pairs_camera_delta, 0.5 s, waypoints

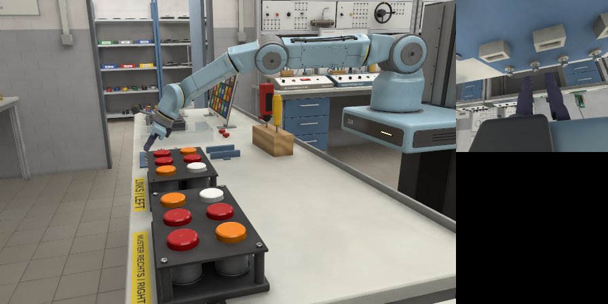R -270 -21 1145, -53 84 12, 22 28 -93, 18. Base. Camera 335, -3 -96 -28

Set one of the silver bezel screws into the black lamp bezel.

position x=+0 y=+11 z=+0 | base forward=+0 left=+0 turn_left=+0.0
